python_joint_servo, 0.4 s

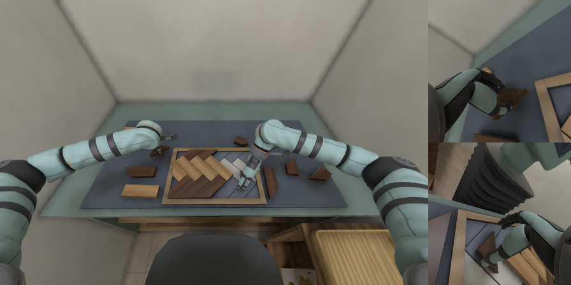R joints 56 50 -60 103 134 -98 -54, 360 -128 58, 0 0 -100, -76 65 0, 77, tips 12 -6 104, 20 84 105, 6 84 105. L joints 54 56 -59 110 68 -109 129, 508 248 70, -1 1 -100, -85 -53 0, 32, tips 13 -16 104, 20 -61 105, 4 -61 105. Torso joints 269. Base. Head 0 45. Camera 124 1 572, 63 0 -77, 0 -100 0
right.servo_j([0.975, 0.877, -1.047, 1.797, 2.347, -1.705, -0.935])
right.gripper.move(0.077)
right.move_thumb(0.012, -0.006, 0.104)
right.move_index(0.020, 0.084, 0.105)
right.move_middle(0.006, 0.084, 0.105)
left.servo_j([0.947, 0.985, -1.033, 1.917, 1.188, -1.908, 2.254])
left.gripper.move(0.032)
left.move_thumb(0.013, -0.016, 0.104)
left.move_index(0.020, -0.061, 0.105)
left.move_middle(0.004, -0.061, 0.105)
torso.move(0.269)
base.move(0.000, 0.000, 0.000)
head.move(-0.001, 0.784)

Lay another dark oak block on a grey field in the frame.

right.servo_j([0.977, 0.877, -1.047, 1.799, 2.347, -1.704, -0.932])
right.gripper.move(0.076)
right.move_thumb(0.013, -0.006, 0.105)
left.servo_j([1.064, 0.705, -1.098, 1.765, 1.413, -2.309, 2.732])
left.gripper.move(0.017)
left.move_thumb(0.015, -0.037, 0.099)
left.move_index(0.018, -0.050, 0.102)
left.move_middle(0.005, -0.050, 0.102)
